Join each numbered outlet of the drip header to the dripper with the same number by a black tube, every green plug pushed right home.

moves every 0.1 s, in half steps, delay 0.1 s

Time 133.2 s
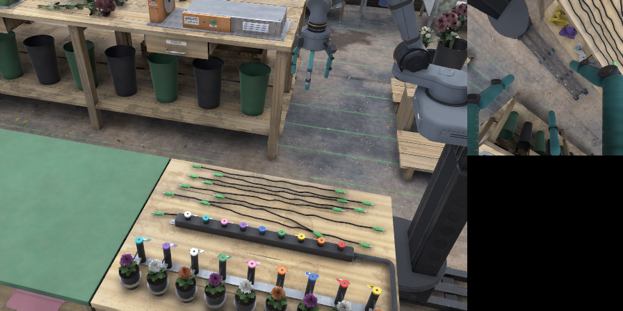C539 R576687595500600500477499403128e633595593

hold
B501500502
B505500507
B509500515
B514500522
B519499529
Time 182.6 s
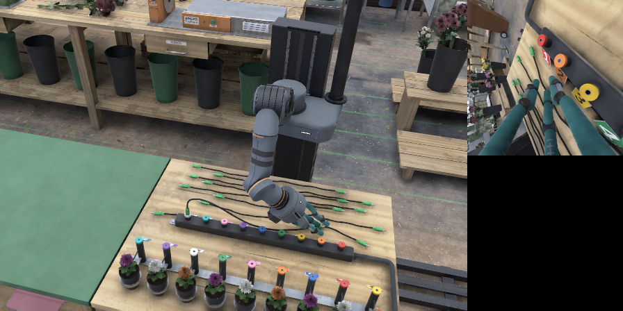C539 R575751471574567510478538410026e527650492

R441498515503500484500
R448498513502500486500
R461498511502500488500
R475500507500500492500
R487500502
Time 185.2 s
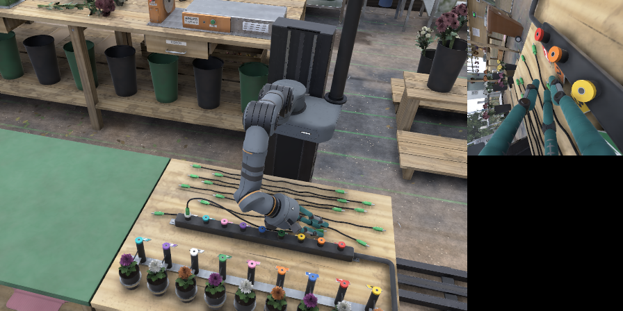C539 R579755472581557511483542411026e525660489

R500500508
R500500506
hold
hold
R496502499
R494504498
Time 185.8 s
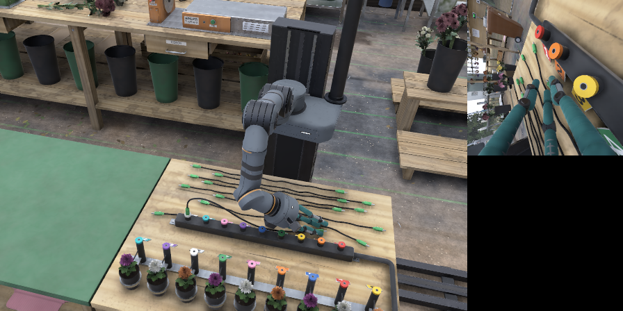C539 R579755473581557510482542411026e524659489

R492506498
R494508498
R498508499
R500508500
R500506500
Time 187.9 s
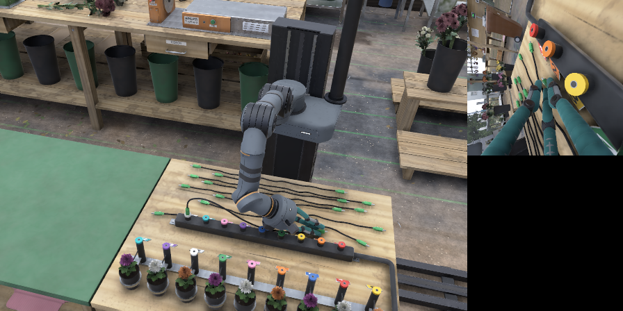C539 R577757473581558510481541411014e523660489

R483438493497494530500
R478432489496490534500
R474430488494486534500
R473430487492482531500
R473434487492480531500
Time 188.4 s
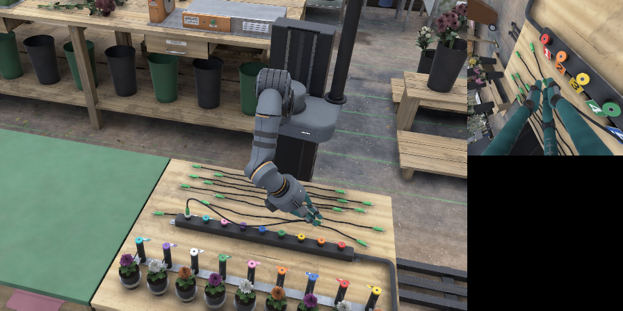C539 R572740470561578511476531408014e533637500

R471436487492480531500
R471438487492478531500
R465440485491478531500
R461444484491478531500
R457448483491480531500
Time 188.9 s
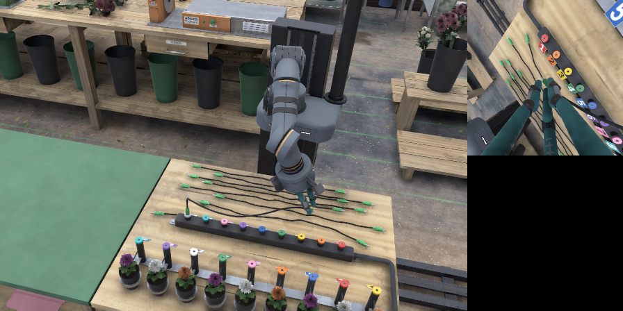C539 R564723467534593512487517402015e543626510

R453450481491480531500
R450456478489478530500
R444460476489478530500
R437466474487480529500
R429472472485480529500e493494515
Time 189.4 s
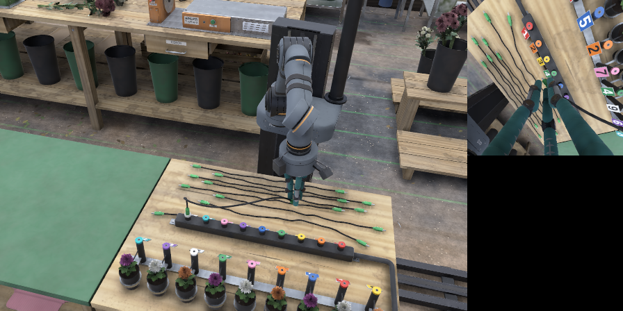C539 R551710462506600506503505400015e547623515

R422478469485480527500
R414484467484480524500
R409494463482480524500
R405504462482480524500
R403510461483482520500
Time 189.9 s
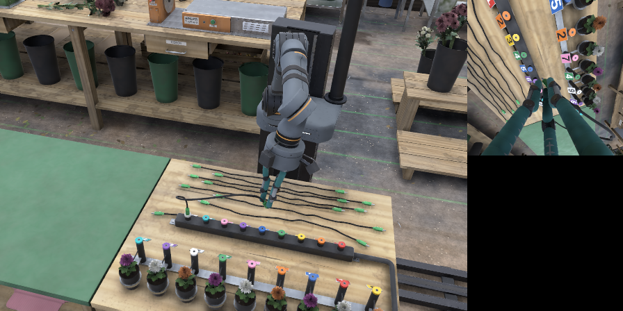C539 R529705453482598490522494403015e544621519

R403514461484484518500
R404516464483484516500
R406516465483484516500
R404516464483484516500
R407520463485484516500
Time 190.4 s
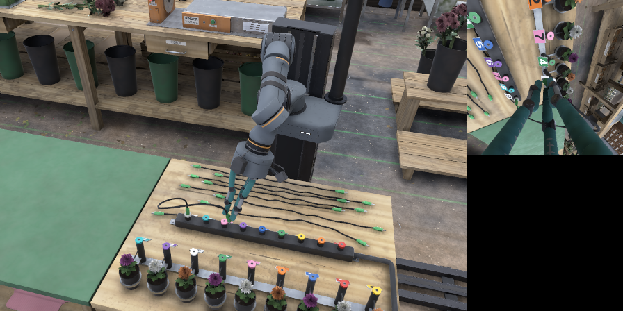C539 R504708443469591472538485409015e535622519

R418528466485484514500
R433538473488486513500
R457546484491490508500
R479550493495492503500
R492542498
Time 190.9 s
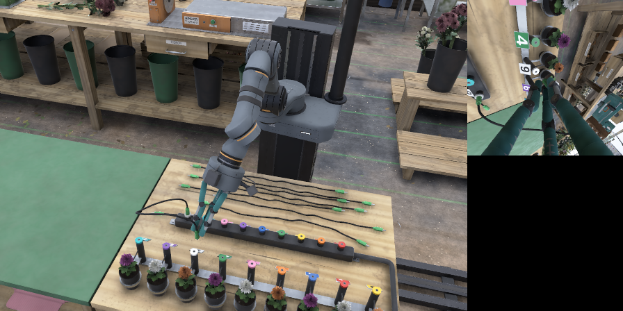C539 R484717435463583458552481417015e525626516

R498530499500498500500
R502516501500498500500
hold
hold
hold
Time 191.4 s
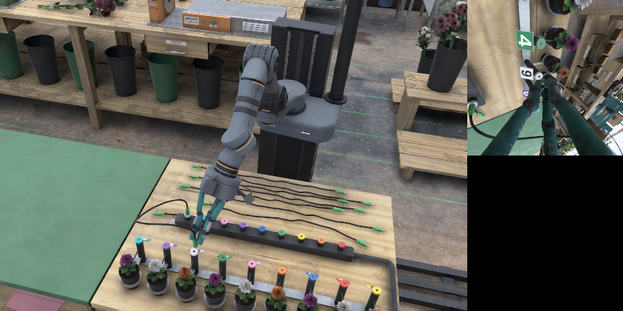C539 R483723435464582456554480419015e524628513

hold
hold
hold
hold
R495506503497500501500
R491512503
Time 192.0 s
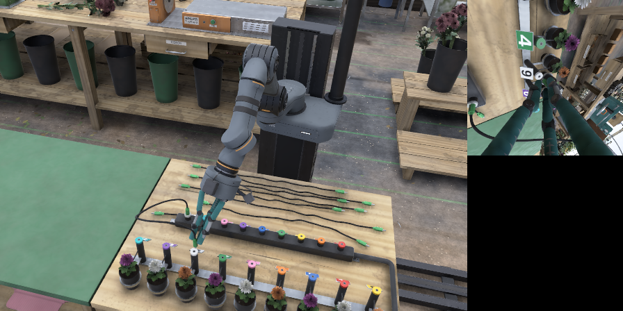C539 R483723435464582456554480419015e524628514

R495516503
R500514500
R500512500
R500512500
R499516502501500498500
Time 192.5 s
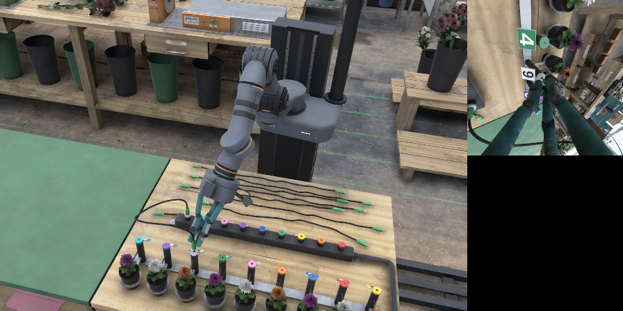C539 R482727435464581455554479419015e523629512

R501520503503500497500
R501528504505500497500
R501538504508500496500
R502544507
R502552507510502495500
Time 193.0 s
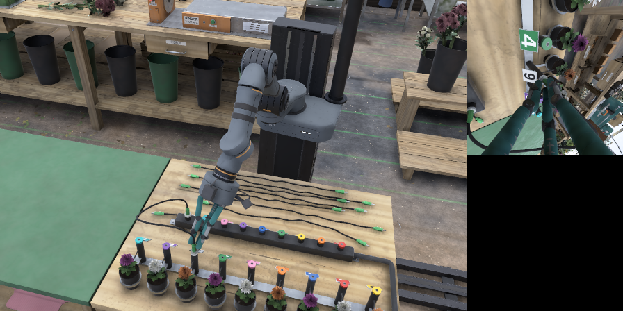C539 R482729435464582455555479419015e522631510

R502550507
R501550509
R501550509510500495500
R502548507
R502534507508500496500
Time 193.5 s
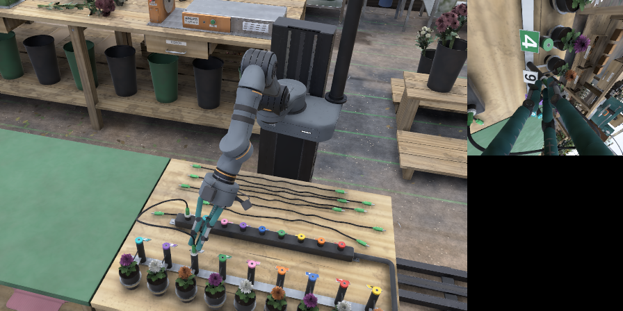C539 R482730435465582455554479419015e522632510

R501518504504502499500
R499504502501502503500
R500494500499500504500
R498492499497500503500
hold
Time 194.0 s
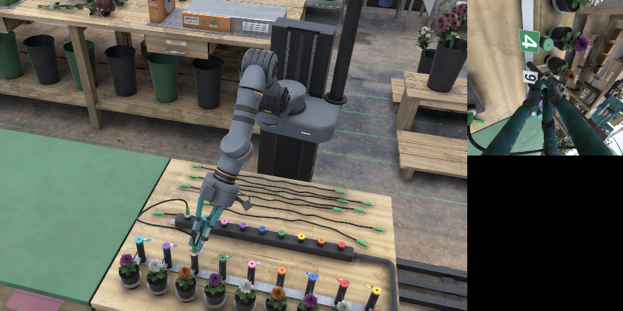C539 R482730435464581455554479419015e523631511

hold
hold
R498494499500500500511
R500498500
hold
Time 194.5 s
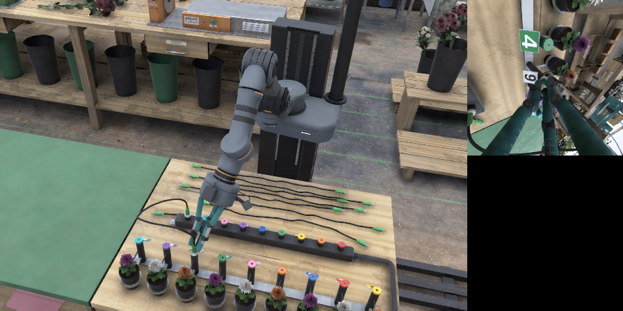C539 R482730435464581454554479419016e523631511

R501500503
R505490506
R510476514
R519456525
R527442534
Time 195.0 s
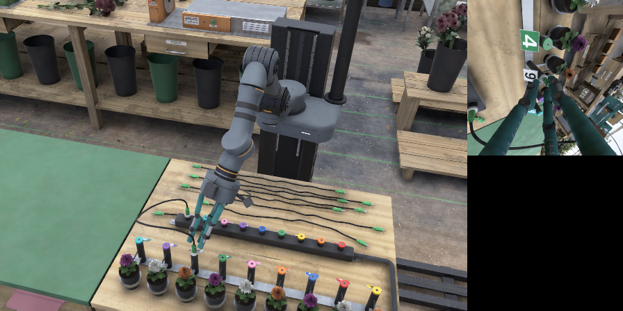C539 R483727436464581454554478419026e524628513

R536430540503500499500
R542424547503502497500
R557428547503508490500
R569442542503514482500
R578462531506518475500
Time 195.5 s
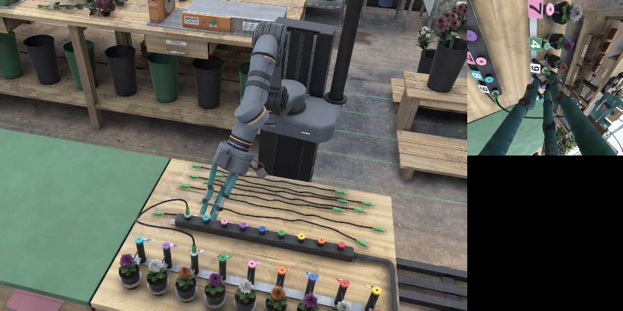C539 R493709447464582455552477417026e532618530

R579480522507520471500
R578492518505522470500
R577496516505524470500
R576496513506524468500
R574498512506522468500
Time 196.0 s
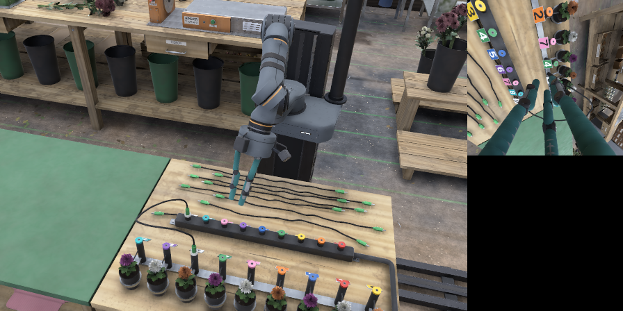C539 R513703454478591464529471409026e537615536

R572498512505522470500
R571496514505522470500
R571496514505522470500
R571498514506522468500
R569498513505522470500
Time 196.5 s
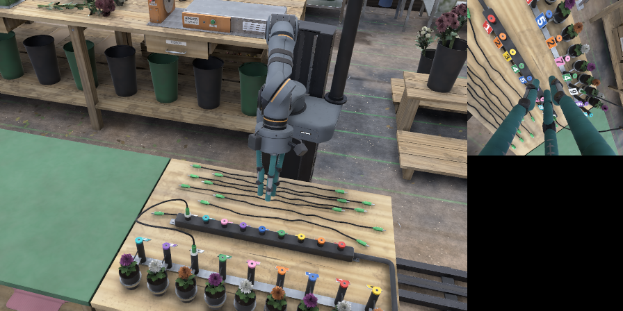C539 R533701457498596471500471404026e540615536

R569498513505522470500e498498506
R571498516505522470500
R569498515505522470500
R569498513503522470500
R569502513505522470500
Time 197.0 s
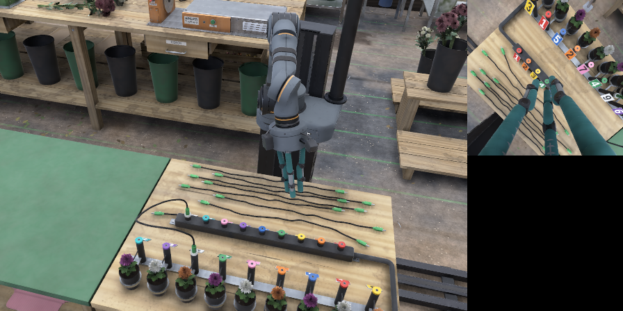C539 R552701461518595473473479406026e541614538

R567506514505522470500
R565512512505522470500
R565518514504522468500
R565524514504522468500
R561528513505522470500
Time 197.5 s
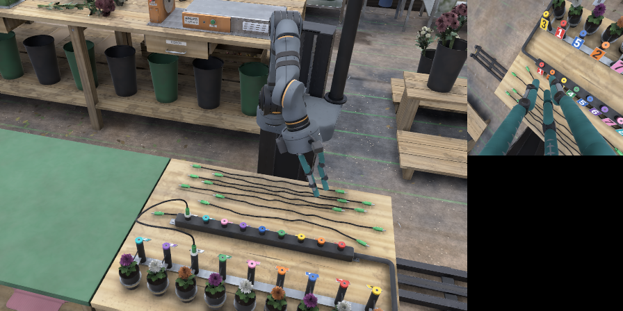C539 R572704465540587471448496415026e542614540

R559536512505522470500
R557546511505520470500
R555554513503522470500
R550562514504522472500
R545568512504520472500
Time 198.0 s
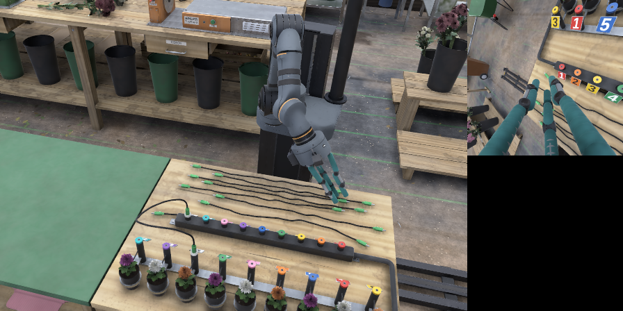C539 R586714468555576465434514426026e543615534

R539572508504518474500e509542411
R530574503503518478500e506558412
R524574503502516482500e513574418
R523576501502514482500
R522574496501514484500
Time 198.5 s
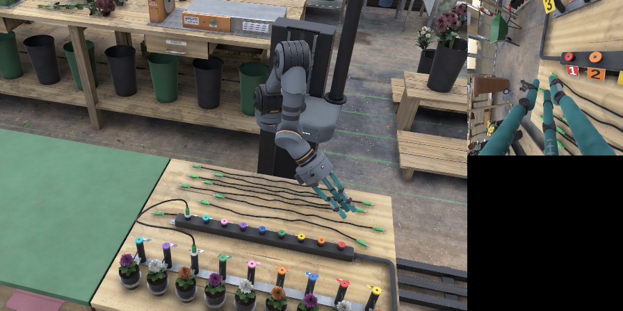C539 R597735470564563457427533440026e548633508

R518566495502510488500
R511552497500506492500
R507536498500504494500
R505522497501504496500
Re497510530
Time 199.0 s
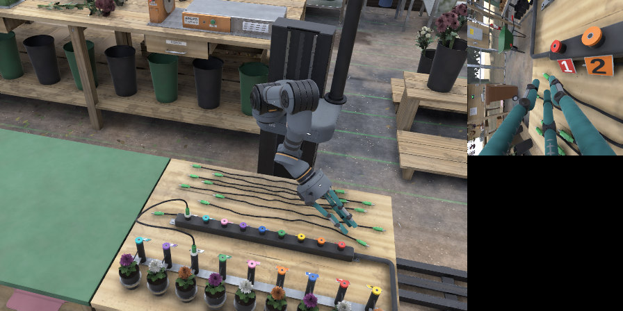C539 R600749469567558453427541446026e552648497

R502502501
hold
hold
R511504493
R523510486e521508507
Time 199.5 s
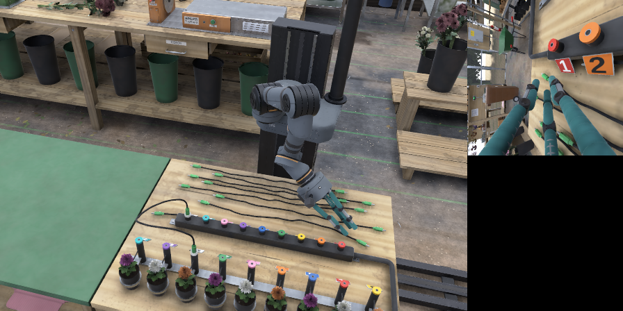C539 R601751469567558453426541446026e553650497

R533516481500502500500
R531518480
R526520483
R519520485
R513520492
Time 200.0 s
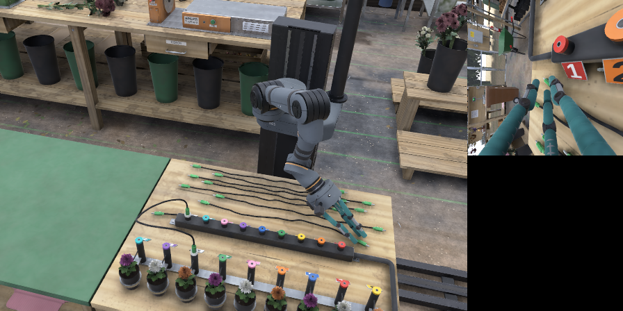C539 R609756464566557452426542447026e561654495

R511516493
R506510495
hold
R505508497500500500490
R505508497500500500490
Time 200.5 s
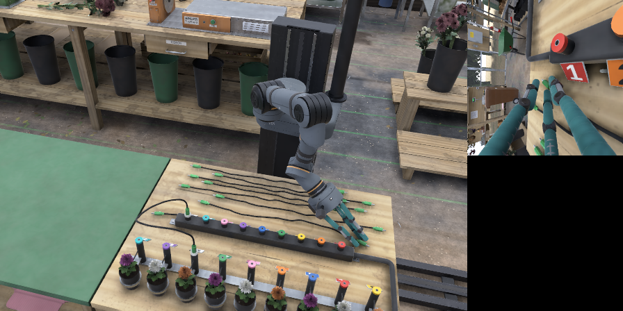C539 R609757463566557452426541447026e562656494

R507506498500500500476
R508504500
hold
hold
hold
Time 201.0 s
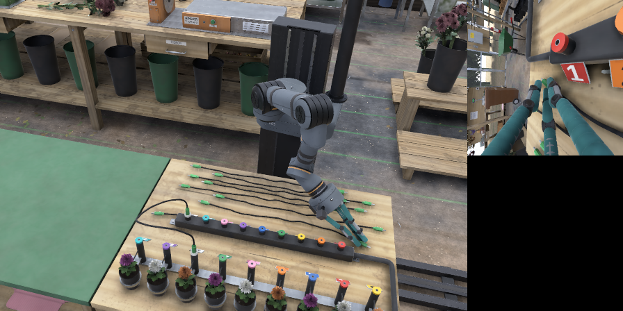C539 R610758463566557451426541447015e563657494

hold
hold
hold
R500488500504498508500
R501472498508498513500
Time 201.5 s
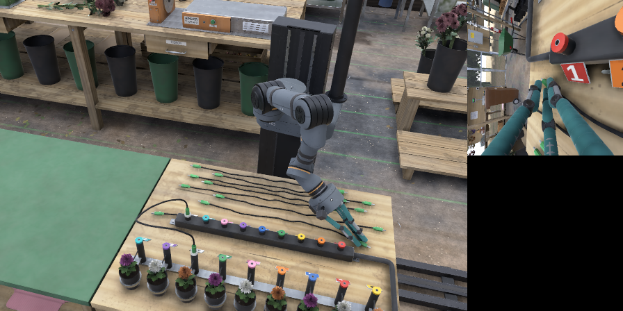C539 R610758463566558452426541447015e562657494

R497454497514498521500e500408542
R494446500518496529500
R489448501520496531500
R490454499519494533500
R489468496514494528500
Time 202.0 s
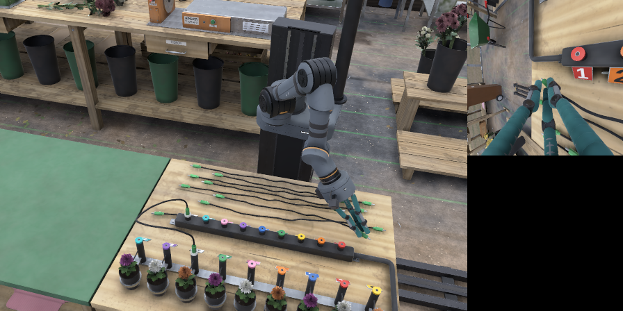C539 R609745463553577464419532450015e563634505

R487480494510496522500
R490486497507496517500
R492486498507494517500
R494486498507494519500
R494486498507494519500
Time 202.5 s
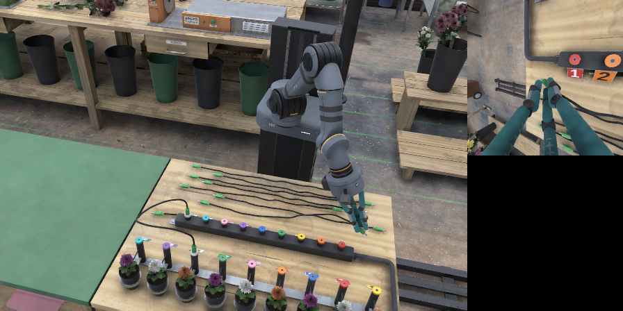C539 R606740462539589474417521447015e566625512

R494488500509494518500
R491490503509494519500
R487488502509490524500
R485484500510488528500
R480482498513486533500
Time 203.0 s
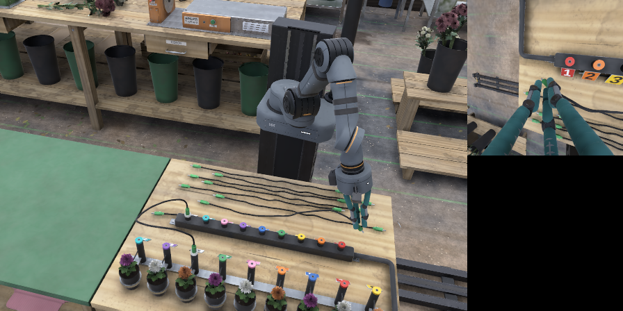C539 R604736462523596483419510442015e575623514

R480482498512484535500
R479482500510482535500
R479484500508480534500
R480484498507478531500
R480486498507476531500
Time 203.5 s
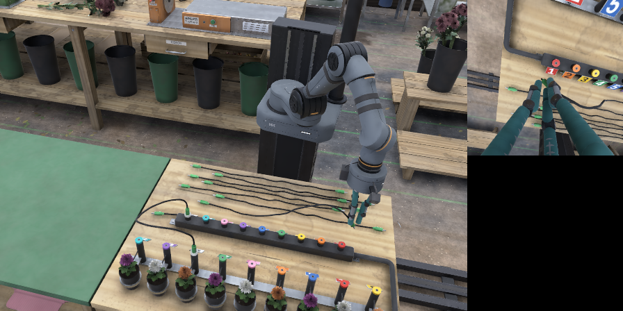C539 R599731461496600493429492430015e584625513

R480488498505474531500
R480490498506472529500
R480490498504470526500
R476492497502470526500
R476494497501470523500
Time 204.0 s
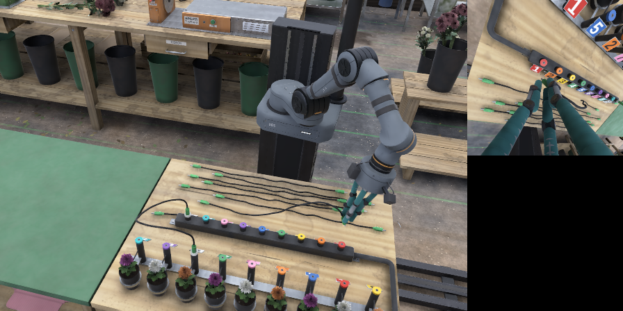C539 R593728460470595492456479413015e592629512

R478494497500468521500
R478496495500466521500
R476498495500466519500
R476500495499466516500
R476500495498466514500
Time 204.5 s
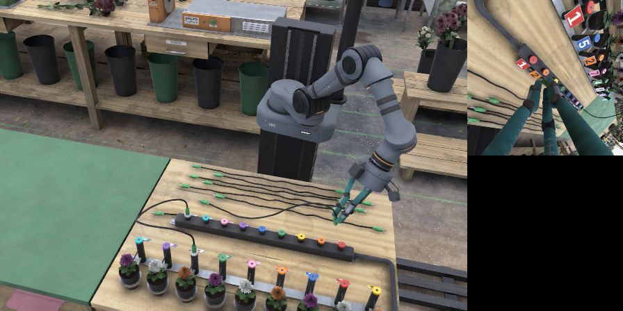C539 R587727459458589482486474405015e594628514

R476504495498466514500
R475510492498464512500
R478524489499468510500
R483534488498472508500
R490534491499480504500
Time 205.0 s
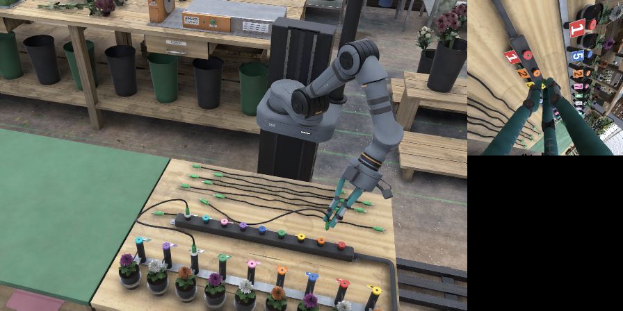C539 R581730457456583466519472406015e593626517

R495528494499488502500
R499516497
hold
R500500500
hold
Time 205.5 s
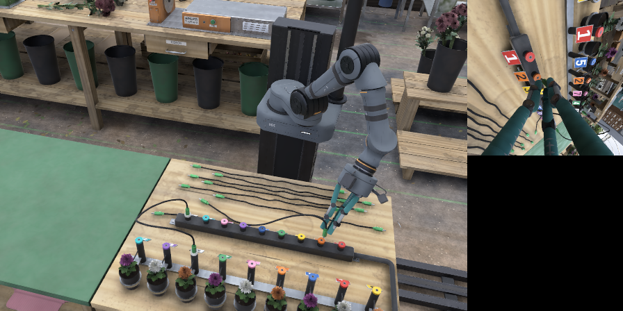C539 R580735456458582462527472408015e593627514

hold
R497508503
R493514508
R494516506
R497512503
R500512500
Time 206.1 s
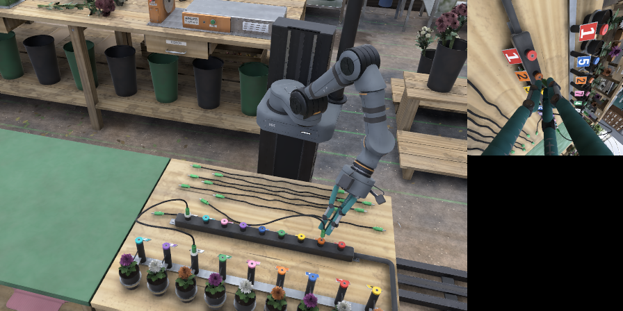C539 R579738457457582462526472408015e593628513

R500512500
R500512500
R500514500503500499500
R499520502503500497500
R499526502506500495500
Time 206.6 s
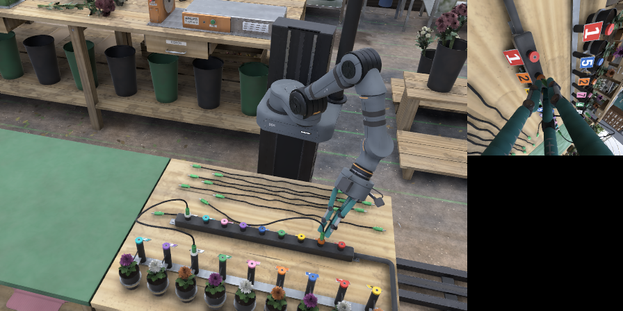C539 R579740457457582463526472408015e594630512

R499530502
R499536502508500496500
R499532502
R497532501508500494500
R497534501
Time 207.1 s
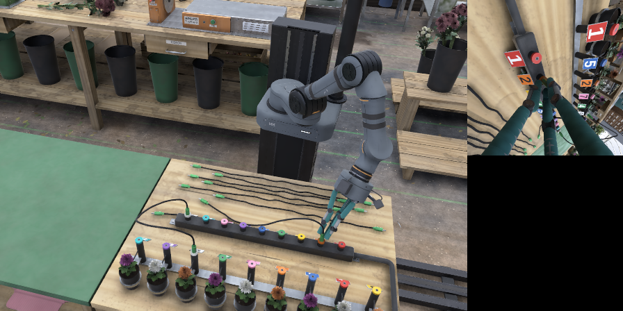C539 R579742457458583463526472408015e594631510

R497532501
R497524501505500497500
R498514499503500499500
R498504499502500501500
R500496500499500502500
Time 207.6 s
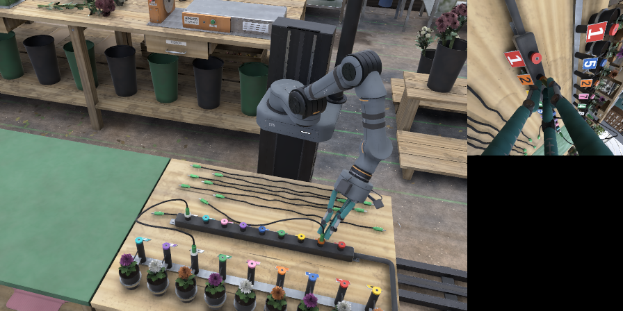C539 R579742457458583462526471408015e594631511

R500494500
hold
hold
R500496500499500502511
R500498500
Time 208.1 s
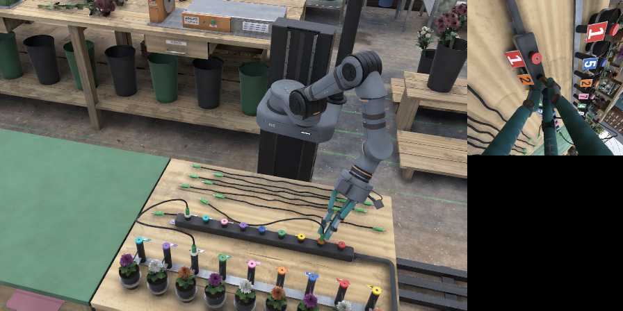C539 R579742457458583463526472408015e594631511

R500500500
R502500501
R505490506
R508476513503498499500
R509460526508494500500
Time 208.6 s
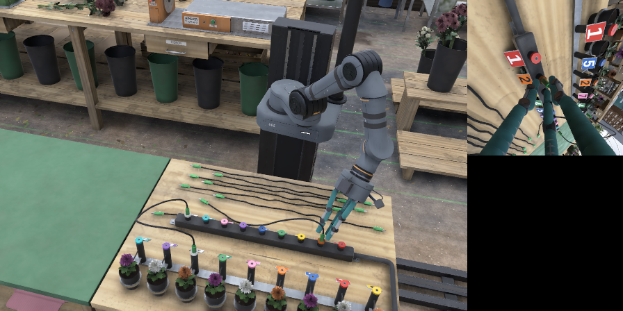C539 R579741457457582463526472408026e594630512

R502450534515488500500
R486454538521484500500
R470464535527480502500
R459476531530478503500
R456484526531478501500
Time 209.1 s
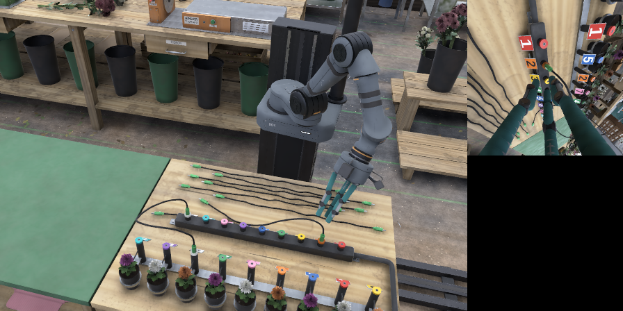C539 R578730465461587470538485409026e587621522

R454488526531480501500
R453490523531478501500
R453492523531478501500
R453494523529478501500
R453496523529476501500
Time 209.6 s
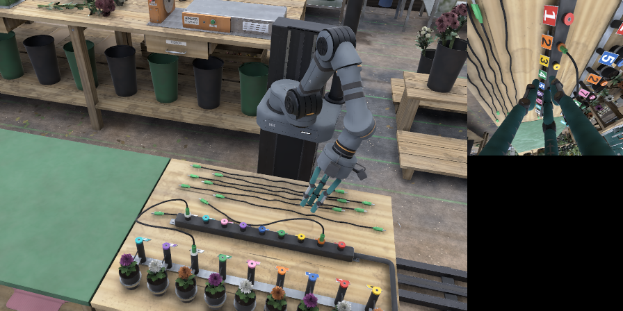C539 R566726472465593487556510418026e576619523

R453496523531476501500
R451496523531478501500
R452498521529478503500
R450500520529478503500
R450500520529478503500
